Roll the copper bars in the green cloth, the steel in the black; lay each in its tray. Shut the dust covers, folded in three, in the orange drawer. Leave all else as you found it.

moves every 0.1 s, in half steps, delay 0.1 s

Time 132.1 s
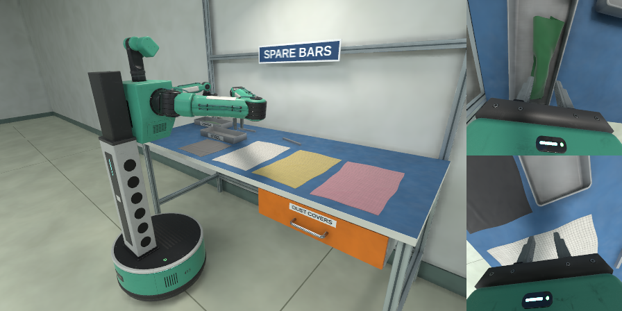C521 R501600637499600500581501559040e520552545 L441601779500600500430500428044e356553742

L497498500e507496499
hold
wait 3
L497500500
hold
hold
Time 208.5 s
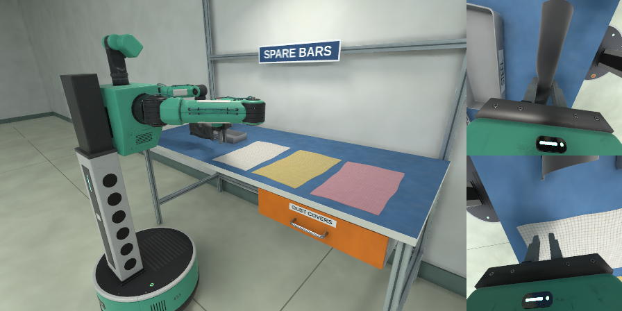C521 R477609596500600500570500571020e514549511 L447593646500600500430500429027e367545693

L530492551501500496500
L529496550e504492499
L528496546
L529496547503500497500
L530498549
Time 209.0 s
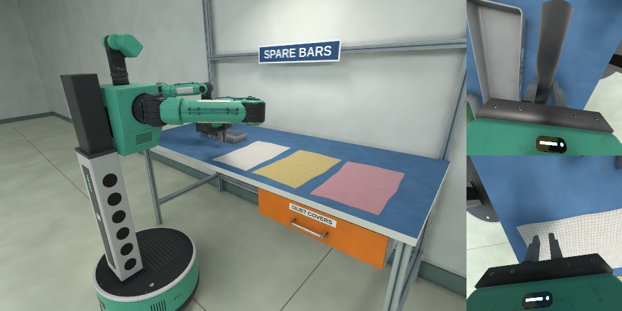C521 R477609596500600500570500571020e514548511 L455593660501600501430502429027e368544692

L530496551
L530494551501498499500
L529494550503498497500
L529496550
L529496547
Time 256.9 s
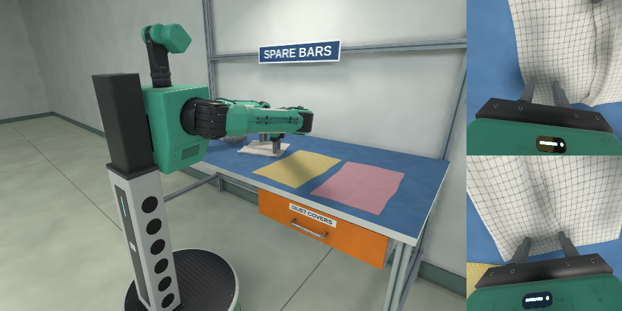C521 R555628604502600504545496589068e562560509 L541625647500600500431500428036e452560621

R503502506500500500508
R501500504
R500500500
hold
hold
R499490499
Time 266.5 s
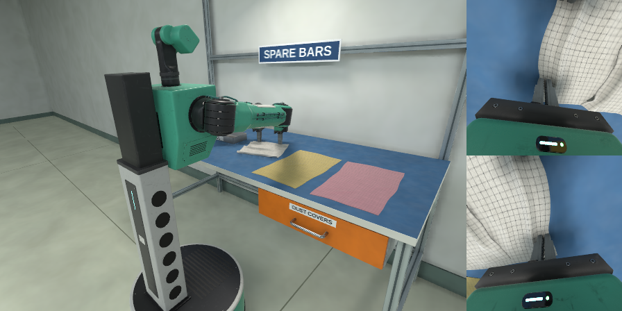C521 R565629635500600500545500589000e549561543 L535628652501600500455501411000e443563641

R499508496
L497508497
R499506496
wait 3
R497500494 L499502496
R497494492 L497494494
R499488493 L496488493
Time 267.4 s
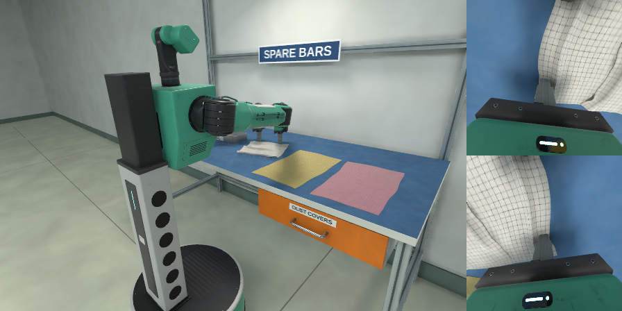C521 R565629634500600499545500589000e550561542 L535628652500600500455500411000e442563642

R497484494 L496484493
R494486494
hold
hold
hold
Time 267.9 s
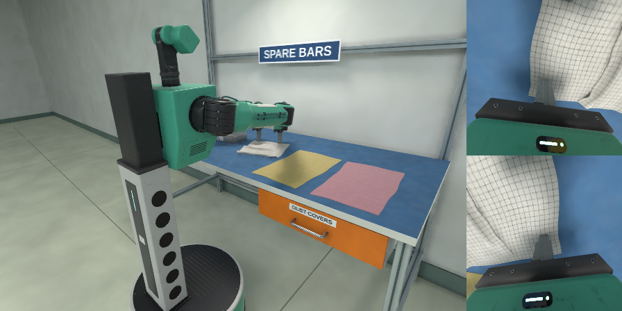C521 R565626634500600499545500589000e551560542 L534626651500600500455500411000e442562642

hold
R500498497501500499540 L499496499500500500540
R500498497501500499540 L499496499500500500540
R499498496500500500538 L499498499500500500534
hold
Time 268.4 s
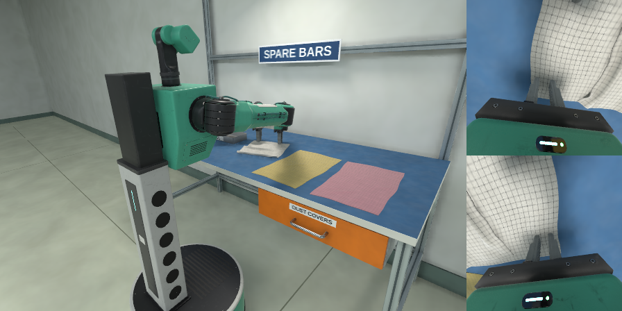C521 R565626634501600500545500589038e551560541 L534626652500600500455500411042e442562642

hold
hold
R499502499 L500502497
R499506501 L501506499503500500500
R500508503501500501503 L500508500503500500503
R499506501 L500506500
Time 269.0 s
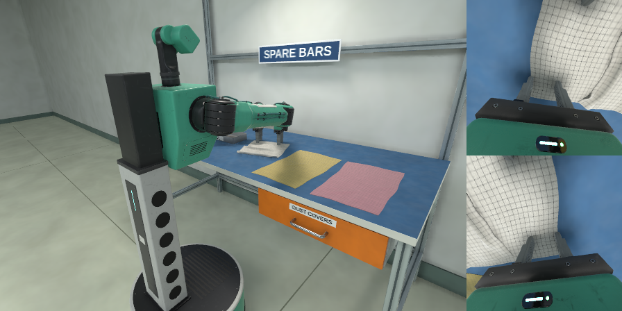C521 R565628634500600500545500589044e550561542 L535627652500600501455501411044e442563642

R499502499 L500504500500500500495
hold
R499498496500500500497
hold
hold
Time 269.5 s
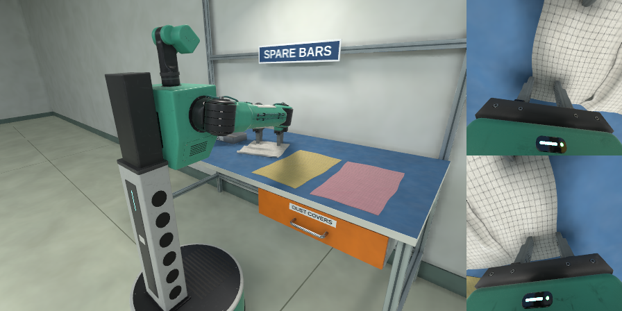C521 R565628635500600500545500589041e549561543 L535628652500600501455501411042e442563641

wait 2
R499500499
R499504499500500500504 L497504497
R499506496 L497506497
R499510496500500500497 L499508496
L500508497
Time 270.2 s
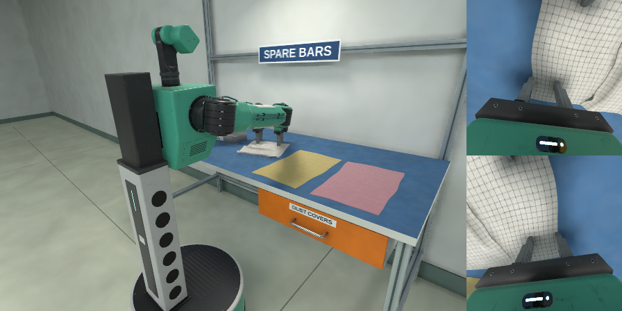C521 R565629635500600500545500589043e549561543 L535628652500600501455501411042e442563641

L499510499
hold
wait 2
R499508496 L499508496
R497508494500500500496 L499508496499500501495
L497510494
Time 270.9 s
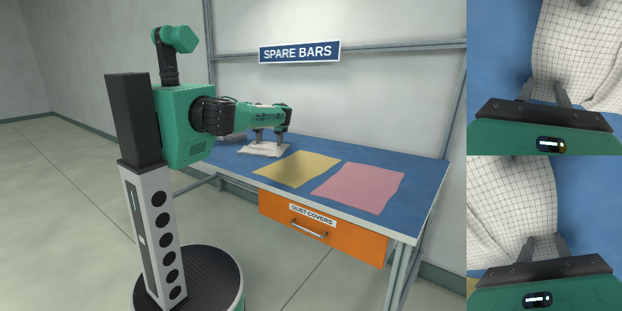C521 R565629635500600500545500589042e549562543 L535628652500600501455501411042e443563641

R499508493499500501495 L497508494500500500496
R497508492 L496508496
L496508496
R497510494
R497510494500500500496 L497510497499500501496
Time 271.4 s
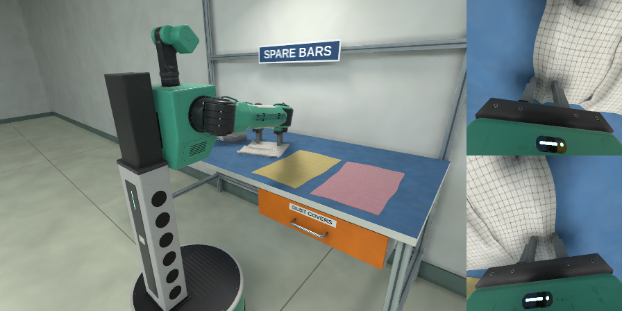C521 R565629634500600500545500589033e550562542 L535628651501600501455501411034e442564642

L496510496
R497508494499500501496 L497508494499500501495
hold
R497510494500500500495 L496510496499500501496
R497508492
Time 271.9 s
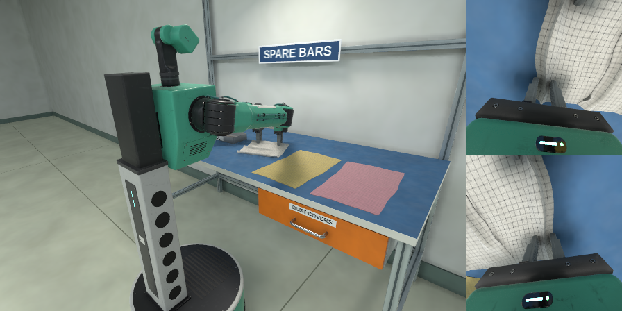C521 R564629634500600501545499589021e551562541 L534628651500600501455501410021e442564642

R497508492499500501496 L497508494500500500496
L497508494
R497510494499500501496 L496510496499500501495
L496510496
R497510492500500500496 L496508496499500501497
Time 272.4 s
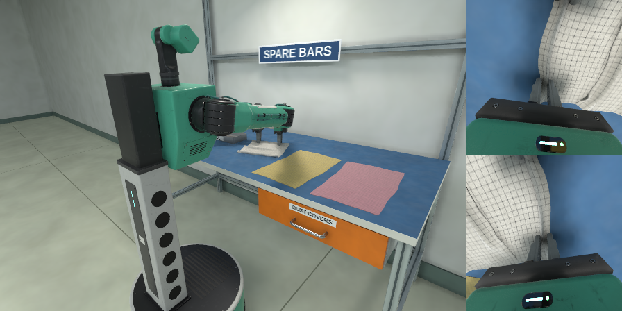C521 R564629633500600501545500589013e551562541 L534628650501600501455501410013e442564642

L494508494
L497510494499500501497
R497508494
R497508494499502501497 L497510497
hold
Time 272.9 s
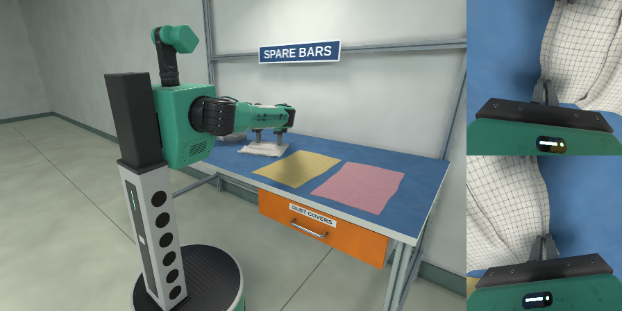C521 R564629633500600501545499589003e552562540 L534628650500600500455501410006e441564642

R499510496 L497508497
hold
hold
L497510497
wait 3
R499508496 L497508497
hold
R499510496 L497510497
hold
R499508496 L497508497
hold
R499510496 L499510499
hold
R499508496
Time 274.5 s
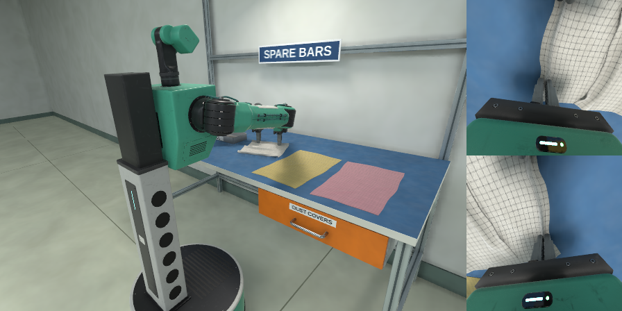C521 R564629632500600501545499589003e552562540 L534628650500600500455501411006e441564642

L497508497
R499510496
hold
L497510497
hold
R499508496
hold
R499510496
L499508499
hold
hold
L497510497
hold
R499508496
hold
R499510496
L497508497
hold
hold
R499508496 L499510499
hold
R499510496
hold
L499508499
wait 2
L497510497
hold
L499508499
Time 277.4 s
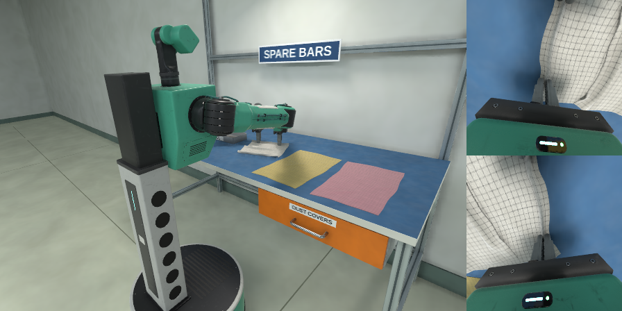C521 R564629632500600501545499589003e552562540 L534628650500600500455500410006e441564642

R499508496
hold
R499510496 L499510499
hold
hold
L499508499
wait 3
R497500494500500500500 L496500496503500500500
R496488490501500499500 L496490493504500499500
R494474489503498497500 L493476490506500497495
R493462484506498497500 L492462486507500496500
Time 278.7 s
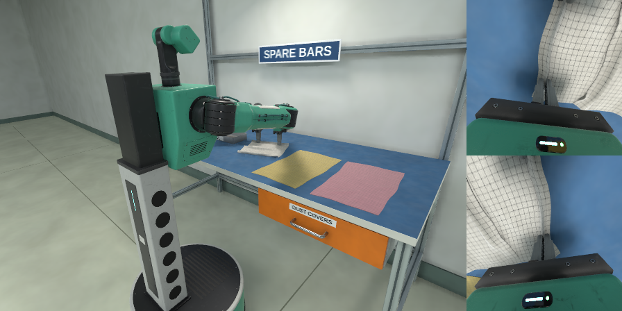C521 R564626631501600502545498589003e555561537 L533626649501600503455503411002e439563643

R490458482510500496500 L490458482508502497500
R489460477511500494500 L487460479510500496500
R487464473511500494500 L486466474511500494500
R486466472511500494500 L486470472513500493500
R483470469511500494500 L485470470513500493500
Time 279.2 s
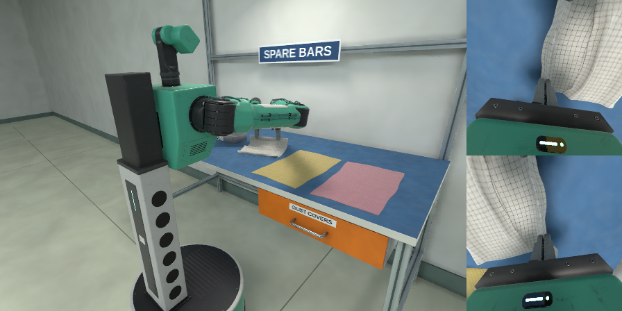C521 R560616625506599512544486589003e565558525 L530616643506599513456515412002e434559647

R482474467511500494500e527490456 L482474467511500494500
R483482466513500493500 L480482466514500494500
R482486465514500492500 L480488463516500493500e493492504
R479492462514500494500 L480492463514500492500e493492504
R479494462514500494500 L480494463513500493500
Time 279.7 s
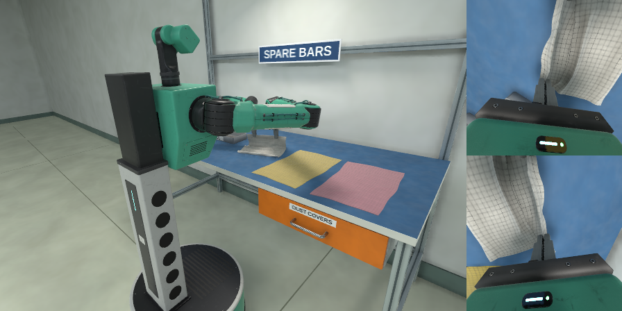C521 R556612616513596525543472586003e573557511 L525611633513596526457530415002e430556649

R480498463513500493500 L479498462514500494500
R480504463514500492500 L479502462516500493500
R482512465514500492500 L480510466516500493500
R483516466516500493500 L482518467516500493500
R485518467517500492500 L482520467517500492500
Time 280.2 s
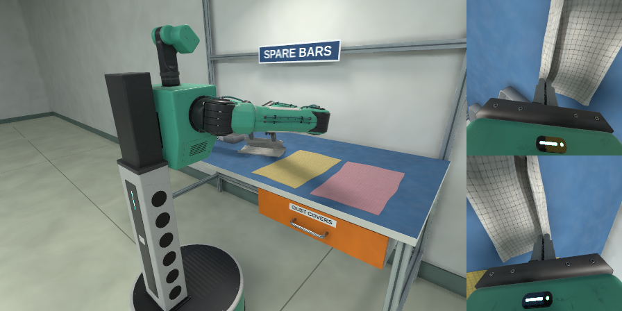C521 R551613606520590539540456580003e577560499 L520613623519590540460544420002e430557648

R482522467516500490500 L482520467517500492500
R483520469514500492500 L483520472517500492500
R486522472516500493500 L485522473516500493500
R487522476514500492500 L486524474516500493500
R487524479513500493500 L487524479513500493500
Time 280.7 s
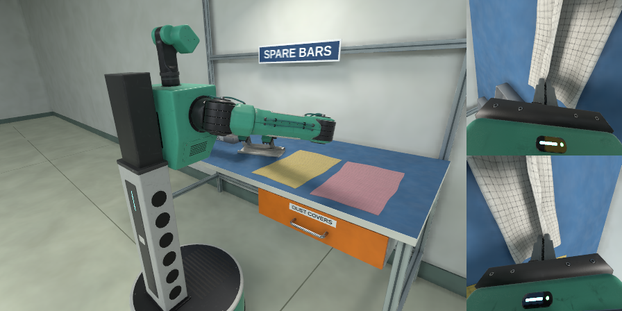C521 R547620598526581552536442573003e578567489 L517620615526581553464559428002e434562646

R490520482510500496500 L489520483509500494500
R493516487507500496500 L492514486507502496500
R496508493 L494506494506500497500
L496502499
hold
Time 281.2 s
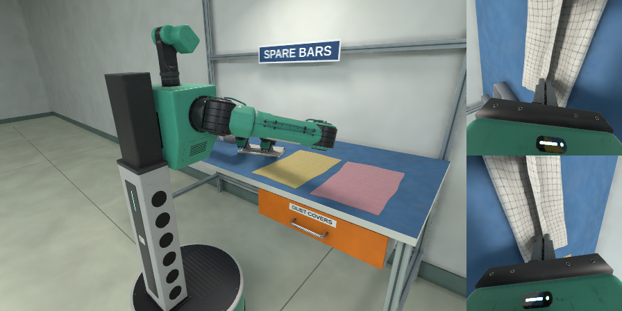C521 R546623595528578557535437569003e578570485 L515623612529577558465564432002e435564645

hold
hold
hold
L497500503
R499498501
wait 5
R499498499501500499525 L497498500500500500526
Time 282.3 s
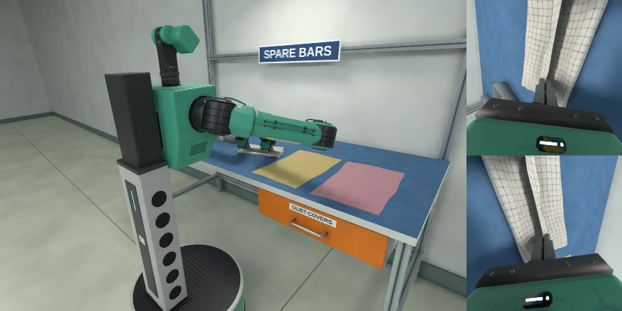C521 R546623596528578556535437569003e578570485 L515623613529577558465564432002e435565645

hold
hold
hold
hold
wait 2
R499492499 L499492499e506488500
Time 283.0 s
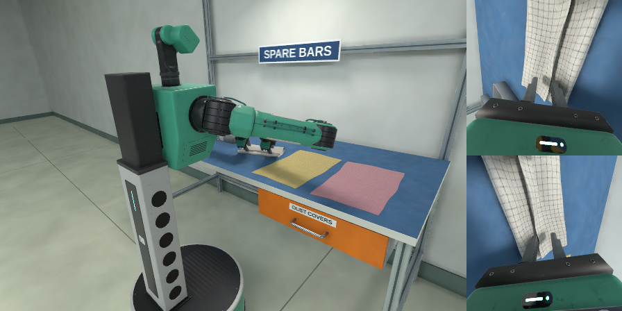C521 R546623595529577557534436569028e578570485 L515623613529577558465564432028e435564645

R497484497e504486504 L499484499e503486500
R497478497 L499474496
R496474499499500501500 L497472497
R499478501494500503500 L500476500494500503500
R501484507489500506495 L501482504487500507494
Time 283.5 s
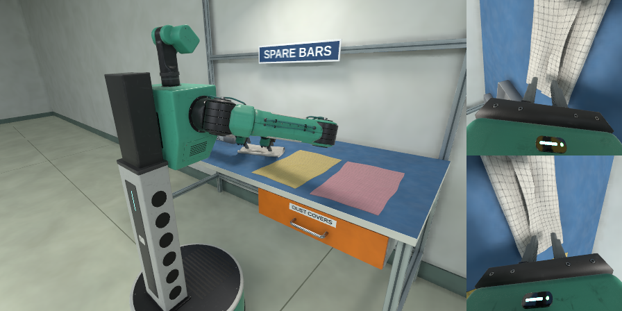C521 R545618595528578556535438570028e579566486 L515618613528578556465563431028e435561646

R503492508482500510500 L504490507482500510500
R501498510476500513500 L503498508476500513500
R503500511473500513500 L503502508473500513500
R503500511473500513492 L504500510473500513493
R504500510474500514500 L504500510473500513500
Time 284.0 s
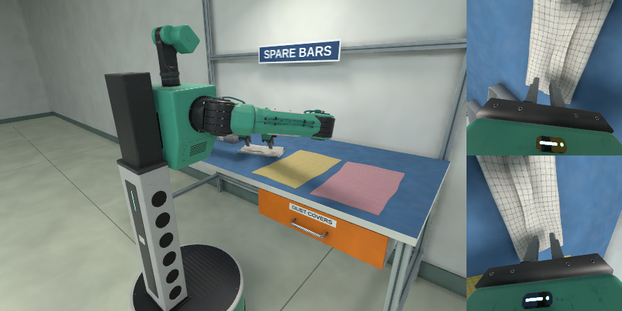C521 R547618598519591536541459582015e578561495 L516617615518591537459541419015e431560648

R504500510473500515500 L504500510473500513500
R504498510473500515500 L504500510473500513500
R504498510473500513492 L504498510473500513492e500500500
R503498508473500513500 L504498510474500514500e504500499
R503498508476500513500 L504498510474500514500e506502497
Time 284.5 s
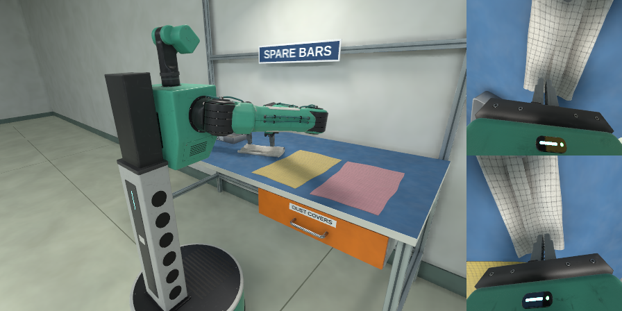C521 R548618601506599511544488589003e575559507 L518617618506599512455514412004e430561648

R503498508476500513500 L503500506476500513500e504510496
R500502506479500513500 L501502504477500511500
R500514503487500507500 L500514503
R501526501 L500526503496500501500
R501528501 L500530500
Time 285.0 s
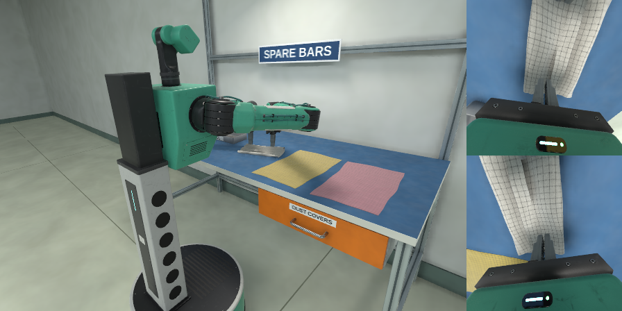C521 R549622603498600495544505589003e571560514 L519621620498600496455496411004e430564647

R500526500 L500526500
R499524499 L499522499
R499518499e497504503 L499516499
R499508499 L499508499
hold
